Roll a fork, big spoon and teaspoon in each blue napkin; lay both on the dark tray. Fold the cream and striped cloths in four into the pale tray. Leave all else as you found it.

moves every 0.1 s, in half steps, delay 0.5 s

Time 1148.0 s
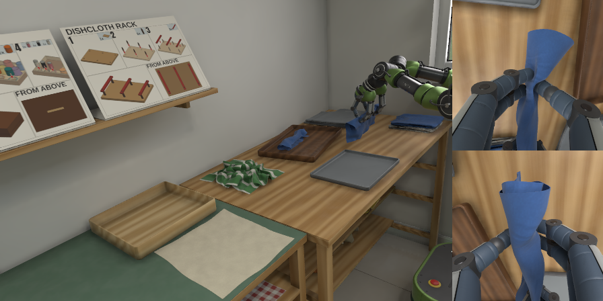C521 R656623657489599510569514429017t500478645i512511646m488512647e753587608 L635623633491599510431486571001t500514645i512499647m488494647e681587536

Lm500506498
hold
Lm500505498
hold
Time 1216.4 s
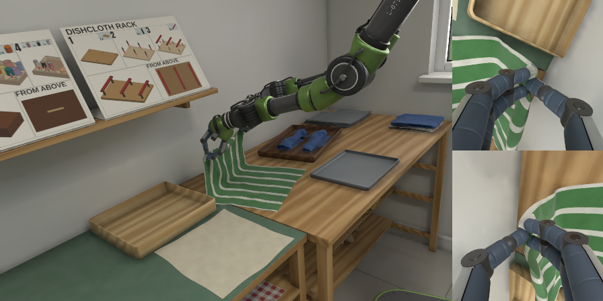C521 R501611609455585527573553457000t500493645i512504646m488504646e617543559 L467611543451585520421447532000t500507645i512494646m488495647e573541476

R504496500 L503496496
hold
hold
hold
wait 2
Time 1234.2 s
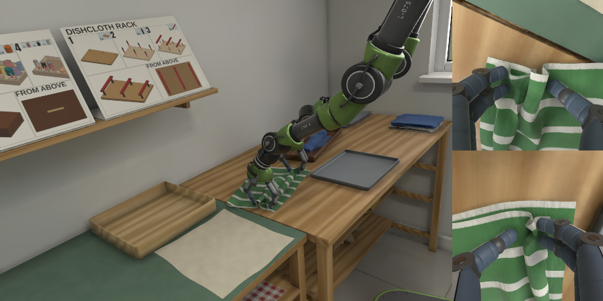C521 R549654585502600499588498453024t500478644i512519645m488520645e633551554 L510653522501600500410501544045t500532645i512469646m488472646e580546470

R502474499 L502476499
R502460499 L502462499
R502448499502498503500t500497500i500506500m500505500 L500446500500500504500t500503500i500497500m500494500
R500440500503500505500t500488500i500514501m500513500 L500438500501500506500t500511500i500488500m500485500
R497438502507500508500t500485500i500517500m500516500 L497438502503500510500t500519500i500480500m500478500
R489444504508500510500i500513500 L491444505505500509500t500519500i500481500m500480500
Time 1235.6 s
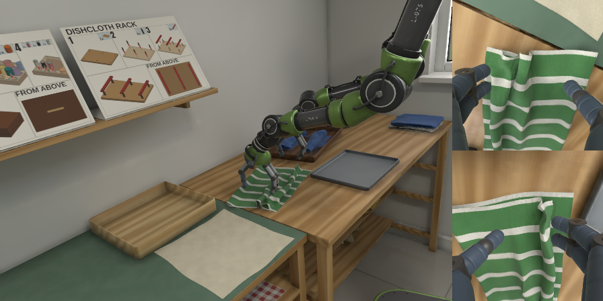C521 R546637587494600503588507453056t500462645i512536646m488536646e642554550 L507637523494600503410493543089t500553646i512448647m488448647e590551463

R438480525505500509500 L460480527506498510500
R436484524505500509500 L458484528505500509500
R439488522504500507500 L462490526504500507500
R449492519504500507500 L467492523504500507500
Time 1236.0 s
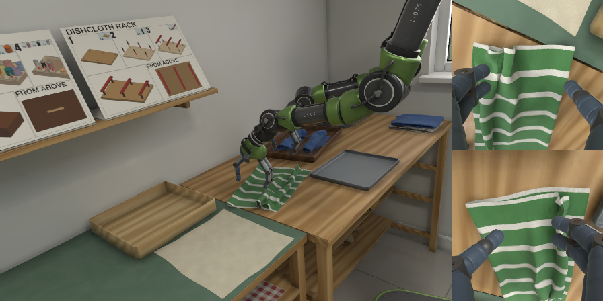C521 R539632589489599506588512453057t500462645i512536647m488536646e640553551 L503632526489599505411488543089t500554646i512447647m488447647e589551464

R464494513 L477496515
R482496508 L489496509
hold
hold
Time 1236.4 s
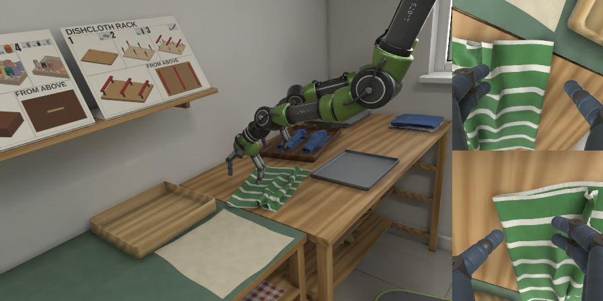C521 R529629593485598509587518454057t500462645i512536647m488536646e632551554 L496629531483598508411482542089t500554646i512447647m488447647e585549467

R502498499
hold
hold
hold
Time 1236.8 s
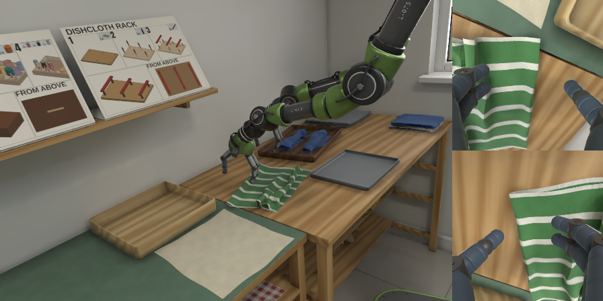C521 R523629596482598510586520454057t500462645i512536647m488536646e625548556 L492629533481598509412479542089t500554646i512447647m488447647e581547470

hold
R502496499e500512500 Le500510500
Re504520500 Le503520498
Re506528499 Le505528497
Re506532499 L502496499e504532495
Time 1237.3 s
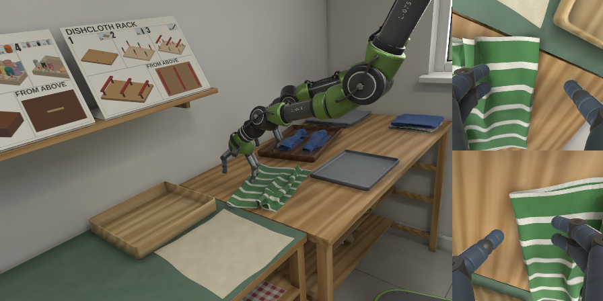C521 R523629596482598510586520454057t500462645i512536647m488536646e625548556 L492629533481598509412479542089t500554646i512447647m488447647e581547470

Re508536498 Le506536494
Re508540498 Le506540494
Re508546498 Le506546494
Re508548498 Le506548494
Re508552498 Le506552494
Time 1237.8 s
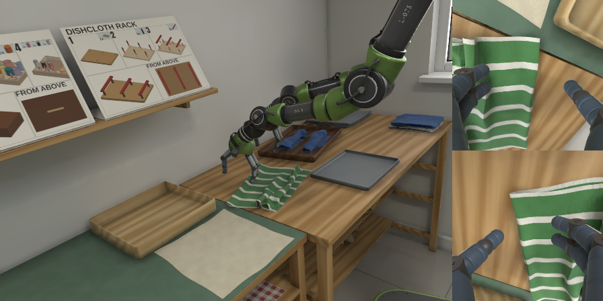C521 R523628596482598510586521454057t500462645i512536647m488536646e626550556 L492629533481598509412479542089t500554646i512447647m488447647e582550469

Re506554499 L502496499e505554497
Re506556499 Le503556498
Re503558498 Le503556498
Re502558499 Le502558499
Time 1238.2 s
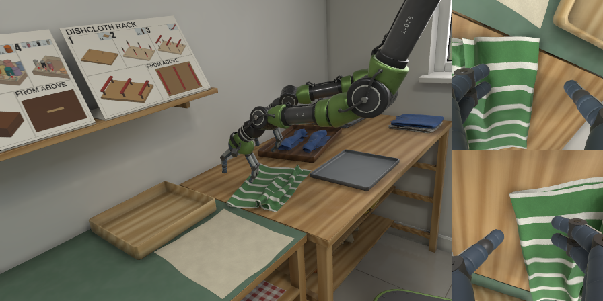C521 R523628596482598510586521454057t500462645i512536647m488536646e628557555 L492629533481598509412479542089t500554646i512447647m488447647e584556468

R502496499e500558500 Le500558500
Re500558500 Le498558501
Re498556501 Le497556502
Re497554502 Le497554502
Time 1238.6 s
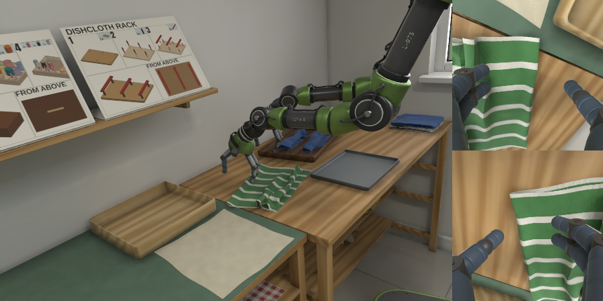C521 R523628596482598510586521454057t500462645i512536647m488536646e629565554 L492628533481598509412479542089t500554646i512447647m488447647e585565467

Re495554503 Le496552505
Re495552503 Le494552506
Re492552502 Le494552506
Re490552503 Le492552507
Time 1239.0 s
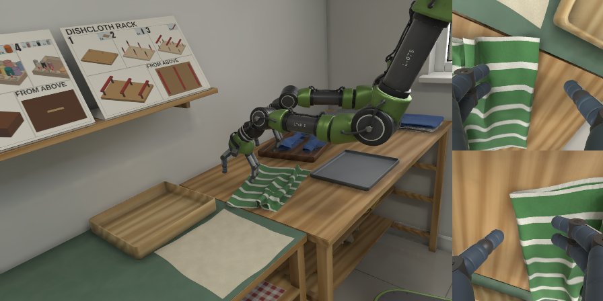C521 R523628596482598510586521454057t500462645i512536647m488536646e630575554 L492629533481598509412479542089t500554646i512447647m488447647e586574467

Re490552503 Le492552507
R502500499e489552504 L502500499e490552508
Re489552504 Le490552508
Re489546504 Le490546508
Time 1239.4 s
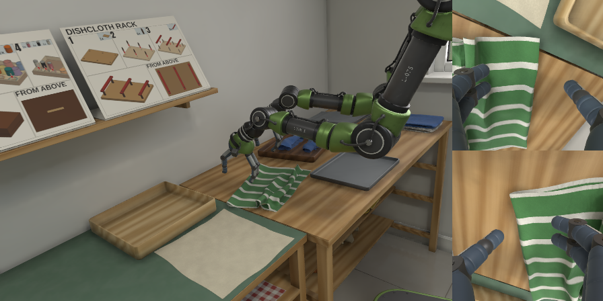C521 R523628596482598510586521454057t500462645i512536647m488536646e630584554 L492628533481598509412479542089t500554646i512447647m488447647e585583467

Re489538504 Le490538508
Re490528503 Le492528507
Re492522502 Le492522507
R502500499 L502500499
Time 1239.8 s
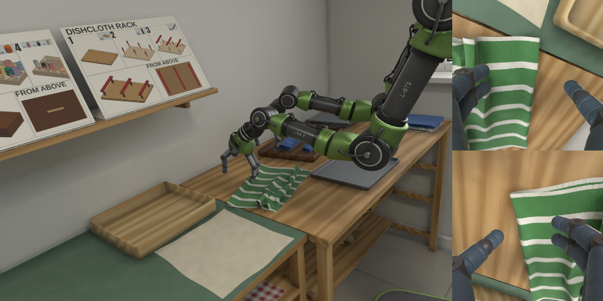C521 R523628596482598510586521454057t500462645i512536647m488536646e629592555 L492628533481598509412479542089t500554646i512447647m488447647e585592467

Re495514503 Le496514505
hold
hold
hold
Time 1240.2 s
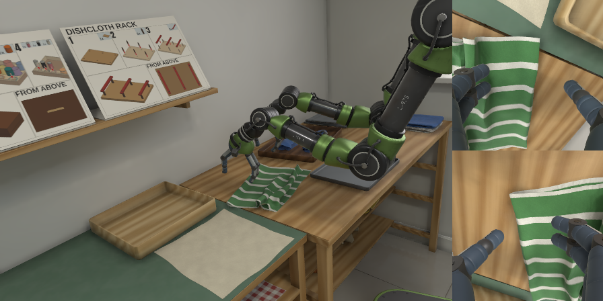C521 R523628596482598510586521454057t500462645i512536647m488536646e627599555 L492629533481598509412479542089t500554646i512447647m488447647e584599468

hold
R498504501499500498500t500502500i500498500m500498500 L499504498499500498500t500498500i500502500m500503500
R497508502498500497500t500505500i500495500m500495500 L495508498498498497500t500489500i500510500m500511500
R491514505497502495500 L489516501496498493500t500488500i500511500m500512500
